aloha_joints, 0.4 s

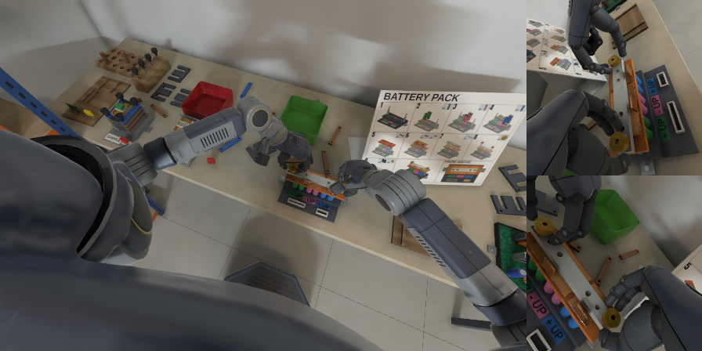R joints 56 45 -102 106 23 -63 37, 449 -92 949, -1 0 -100, 93 37 -1, 30, tips 14 24 124, 24 69 125, 6 69 125, -9 40 63, -21 38 57. L joints 48 47 -87 90 69 -62 -39, 454 70 948, 0 0 -100, -29 96 0, 31, tips 15 -24 124, 23 -70 125, 6 -69 125, -10 -40 64, -22 -41 57. Torso joints 715. Base. Head 22 62. Camera 94 24 1557, 43 17 -88, 37 -93 0
[0.838, 0.817, -1.511, 1.569, 1.204, -1.080, -0.675, 0.32, 0.015, -0.024, 0.124, 0.023, -0.070, 0.125, 0.006, -0.069, 0.125, -0.010, -0.040, 0.064, -0.022, -0.041, 0.057, 0.973, 0.787, -1.780, 1.856, 0.405, -1.094, 0.642, 0.31, 0.014, 0.024, 0.124, 0.024, 0.069, 0.125, 0.006, 0.069, 0.125, -0.009, 0.040, 0.063, -0.021, 0.038, 0.057, 0.715, 0.000, 0.000, 0.000, 0.380, 1.082]

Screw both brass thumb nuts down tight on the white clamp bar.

[0.936, 0.633, -1.566, 1.759, 0.639, -1.082, 0.008, 0.28, 0.015, -0.027, 0.124, 0.023, -0.067, 0.125, 0.006, -0.066, 0.125, -0.010, -0.041, 0.065, -0.021, -0.039, 0.060, 0.943, 1.067, -1.850, 1.729, 1.041, -0.768, -0.026, 0.27, 0.015, 0.028, 0.124, 0.024, 0.066, 0.125, 0.006, 0.066, 0.125, -0.010, 0.040, 0.066, -0.021, 0.039, 0.059, 0.715, 0.000, 0.000, 0.000, 0.381, 1.082]
